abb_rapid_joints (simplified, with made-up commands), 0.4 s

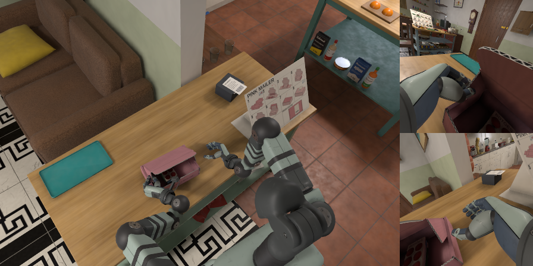R joints 110 7 -5 112 -31 65 45, 557 -180 956, 61 64 -46, 69 -72 -9, 45, tips 13 11 105, 18 68 106, 4 68 106, -10 69 102. L joints 70 14 49 88 -70 95 -38, 581 94 936, 86 -28 -42, -31 -95 -1, 0, tips 12 -30 103, 18 -41 105, 3 -40 104, -10 -45 100. Torso joints 817. Base. Camera 34 254 2120, 45 -33 -83, -53 -84 5
T_ROB_R: MoveAbsJ [109.7,6.6,-5.2,112.3,-31.5,64.5,44.8], v10, fine, tool0;
T_ROB_R: g_MoveTo 44.7;
T_ROB_R: Set_thumb [12.6,10.6,104.9];
T_ROB_R: Set_index [17.9,68.0,105.6];
T_ROB_R: Set_middle [3.5,67.8,105.7];
T_ROB_R: Set_ring [-10.3,68.8,102.1];
T_ROB_L: MoveAbsJ [70.3,14.5,49.3,87.7,-70.3,94.8,-38.4], v10, fine, tool0;
T_ROB_L: g_MoveTo 0.0;
T_ROB_L: Set_thumb [11.9,-29.7,103.5];
T_ROB_L: Set_index [18.0,-40.6,104.9];
T_ROB_L: Set_middle [2.5,-39.7,104.2];
T_ROB_L: Set_ring [-10.1,-45.1,100.5];
Set_torso [817.5];
Set_base [0.0,0.0,0.0];

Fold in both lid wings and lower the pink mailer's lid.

T_ROB_R: MoveAbsJ [115.8,7.7,-5.0,92.8,-26.6,20.2,57.0], v200, fine, tool0;
T_ROB_R: g_MoveTo 78.8;
T_ROB_R: Set_thumb [12.5,-8.2,104.0];
T_ROB_R: Set_index [17.9,85.9,105.2];
T_ROB_R: Set_middle [3.4,86.3,105.3];
T_ROB_R: Set_ring [-10.3,86.6,102.2];
T_ROB_L: MoveAbsJ [69.7,14.8,50.0,87.7,-70.1,94.0,-38.8], v10, fine, tool0;
T_ROB_L: Set_thumb [11.6,-54.2,92.0];
T_ROB_L: Set_index [15.2,-22.3,94.8];
T_ROB_L: Set_middle [4.8,-31.3,99.0];
T_ROB_L: Set_ring [-10.1,-44.8,100.3];
